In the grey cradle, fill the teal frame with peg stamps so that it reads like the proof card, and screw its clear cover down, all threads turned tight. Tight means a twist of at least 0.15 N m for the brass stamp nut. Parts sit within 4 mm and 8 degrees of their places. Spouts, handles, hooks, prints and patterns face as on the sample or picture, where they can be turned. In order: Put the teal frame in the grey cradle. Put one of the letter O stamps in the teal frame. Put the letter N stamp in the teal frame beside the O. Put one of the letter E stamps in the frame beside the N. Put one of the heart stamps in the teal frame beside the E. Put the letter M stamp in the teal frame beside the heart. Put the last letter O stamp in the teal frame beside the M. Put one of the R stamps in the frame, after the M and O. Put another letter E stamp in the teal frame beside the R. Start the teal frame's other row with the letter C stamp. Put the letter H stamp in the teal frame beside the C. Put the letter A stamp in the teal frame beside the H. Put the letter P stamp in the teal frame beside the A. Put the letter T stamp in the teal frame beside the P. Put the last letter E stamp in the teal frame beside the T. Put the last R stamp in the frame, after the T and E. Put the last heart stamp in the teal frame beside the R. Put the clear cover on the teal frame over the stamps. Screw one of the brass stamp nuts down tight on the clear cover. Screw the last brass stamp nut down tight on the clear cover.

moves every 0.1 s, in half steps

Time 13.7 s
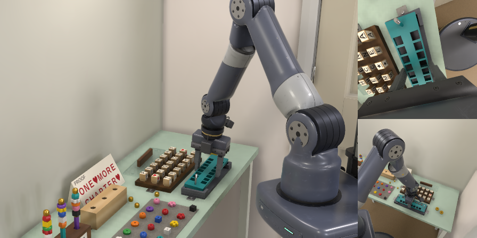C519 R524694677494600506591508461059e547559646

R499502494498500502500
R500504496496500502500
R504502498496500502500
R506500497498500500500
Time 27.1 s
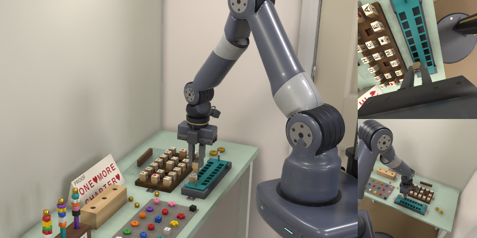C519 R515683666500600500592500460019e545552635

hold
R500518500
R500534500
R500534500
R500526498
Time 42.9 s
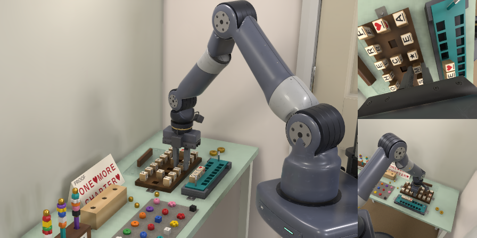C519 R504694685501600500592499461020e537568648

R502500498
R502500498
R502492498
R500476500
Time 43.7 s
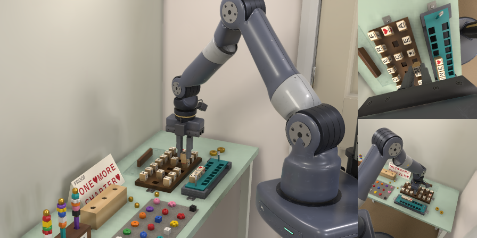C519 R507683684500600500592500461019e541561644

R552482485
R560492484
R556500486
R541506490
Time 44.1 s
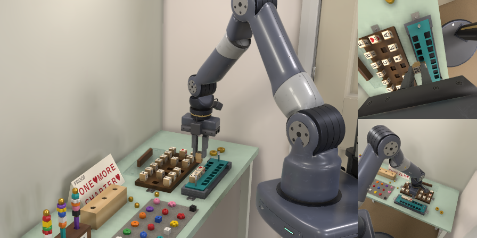C519 R519682681500600500592500461019e548556642

R527508493
hold
hold
hold
R500516498
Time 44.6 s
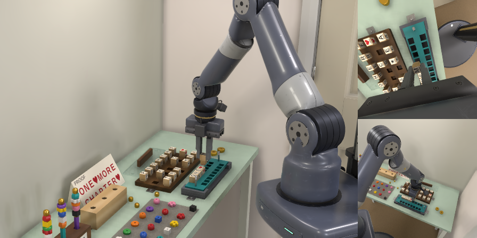C519 R521683681500600500592500461019e549555642

R502534498
R500534500
R500526500
R500522498
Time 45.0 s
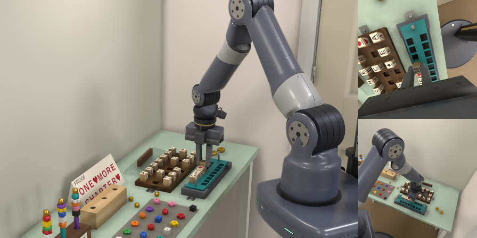C519 R521690681501600500592499461019e547559646

R500520498
R500512498
hold
hold
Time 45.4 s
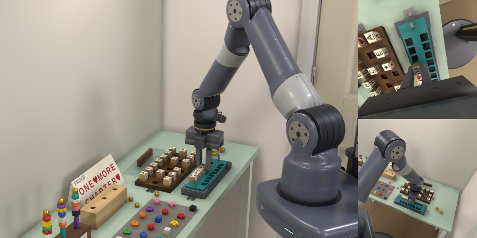C519 R521693681501600500592499461019e545561647

R500500500500500500510
R500500500500500500508
hold
hold
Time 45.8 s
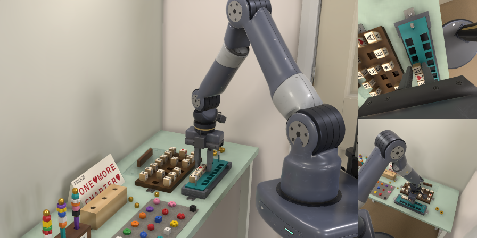C519 R521693681501600500592499461027e545561647

R500486498
R500460500
R482452502
R449470503
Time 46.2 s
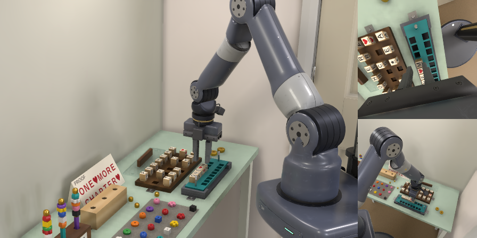C519 R518685681500600500592500460027e547557644

R421490506
R405498508
R399502508
R399506508
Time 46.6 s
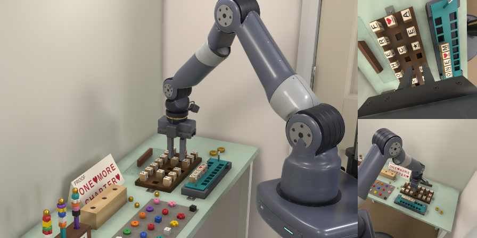C519 R497685683501600500592499461027e538563643

R407510507
R419514506
R443522504
R476532502
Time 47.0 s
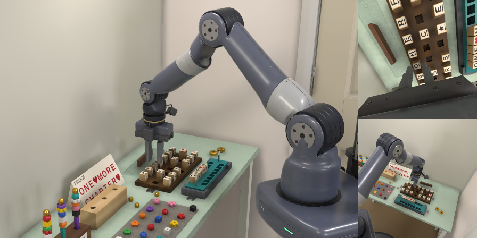C519 R482689685501600500592499460027e528573644

R496534500
R502524500
R502512500
R502504498
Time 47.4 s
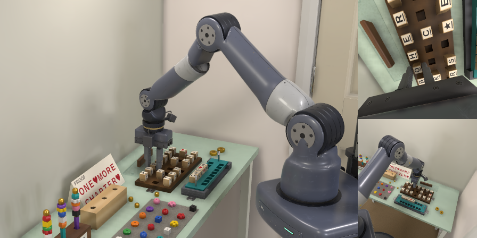C519 R482694685501600500592499460027e526576646

R502500498
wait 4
R502498500
hold
hold
hold
R502498498500500500473
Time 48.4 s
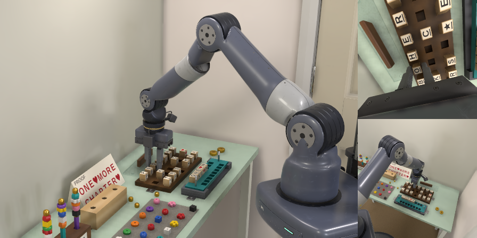C519 R482694685501600500592499460027e526576646

hold
hold
hold
R500490500
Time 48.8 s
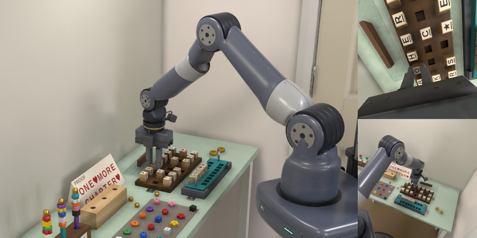C519 R482694685501600500592499460019e526576646

R500476500
R504460498
R510448499
R532450501
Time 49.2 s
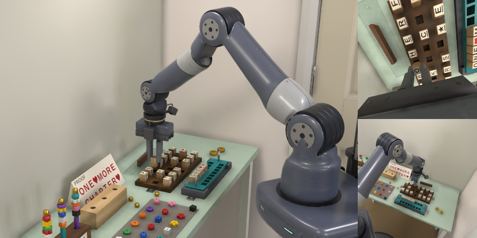C519 R483686685500600500592500460019e529571644

R564468500
R590482501
R604490503
R610496503
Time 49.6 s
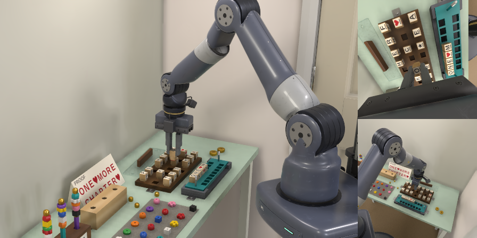C519 R501682685500600500592500460019e539562643

R610498503
R596502502
R574506499
R546506499
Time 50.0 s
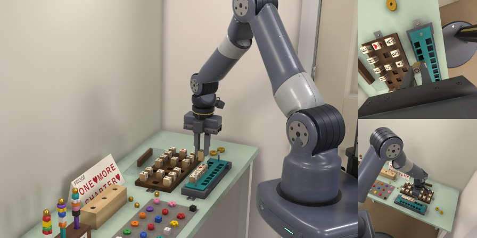C519 R521682686500600500592500460019e550556645

R520502500
hold
hold
hold
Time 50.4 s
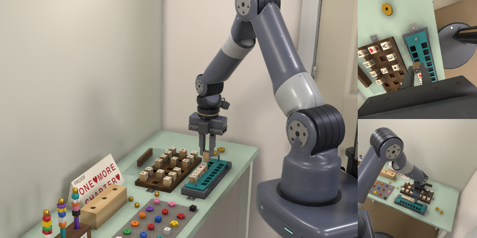C519 R524683686501600500592499461019e551556645

hold
R498500498
hold
hold
R500500500
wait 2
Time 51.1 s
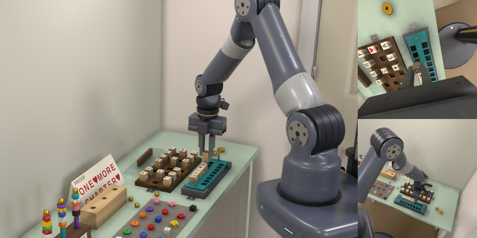C519 R524683686501600500592499461019e551556645

R500516498
R500532498
R500534500
R500526500
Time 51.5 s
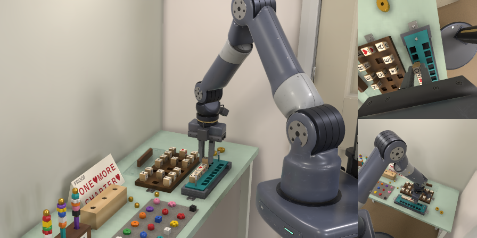C519 R524689686501600500592499461019e549560648

R502522498
R500520498500500502500
R500512498
hold
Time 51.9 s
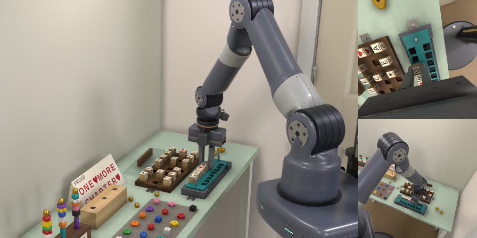C519 R524692686500600500592500460019e548562650

hold
R500500498
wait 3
R500500500500500500510
R500500500500500500508
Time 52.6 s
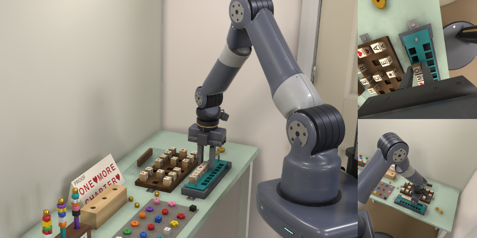C519 R524693686500600500592500461029e547562650

hold
R500498498
R500488498
R500466498
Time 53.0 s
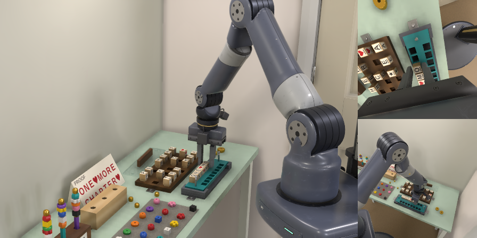C519 R524691686500600499592500461027e548561649

R493454493
R470466479
R449486467
R436496457
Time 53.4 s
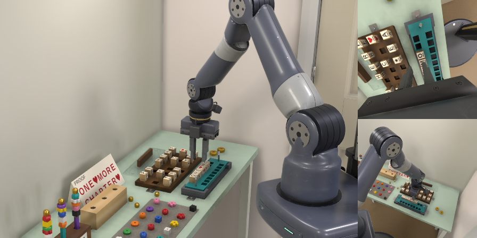C519 R516685681500600500592500461027e547557644

R432502455
R430506453
R436508455
R444512462
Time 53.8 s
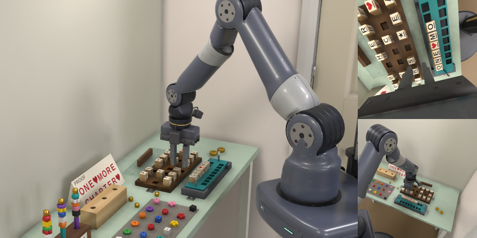C519 R501686671500600500592500461027e538559638

R459520472
R480532484
R496536496
R500528500
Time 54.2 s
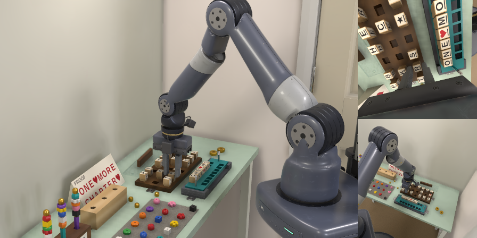C519 R497693669500600500592500460027e532564639

R500514500
hold
R502500498
hold
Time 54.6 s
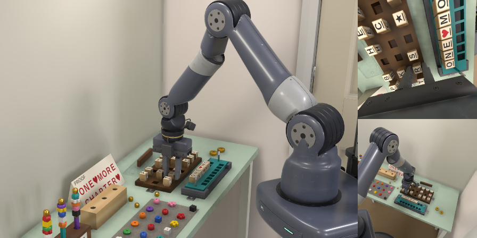C519 R497694669500600500592500461027e531565639

hold
R500500500500500500473
hold
hold
hold
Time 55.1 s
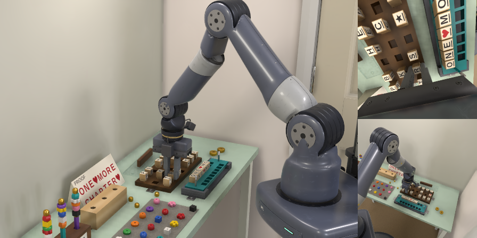C519 R497695669500600500592500460019e531565639

R502492500
R502478500
R502462500
R506450503
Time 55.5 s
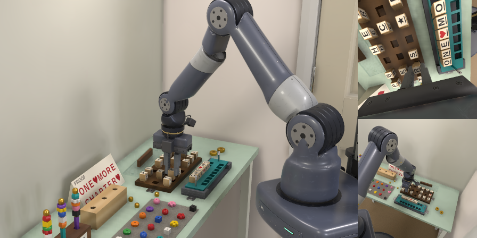C519 R497690669500600500592500460019e533563638

R519450512
R541464530
R560480544
R569490553
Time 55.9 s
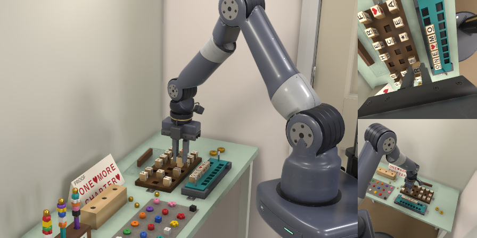C519 R505682675500600499592500461019e541557638

R575496556
R575498556
R571500551
R554504540
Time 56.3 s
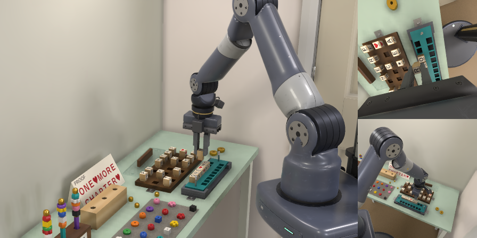C519 R521682687500600499592500460019e550557645

R536506526
R517504512
R504502502
hold
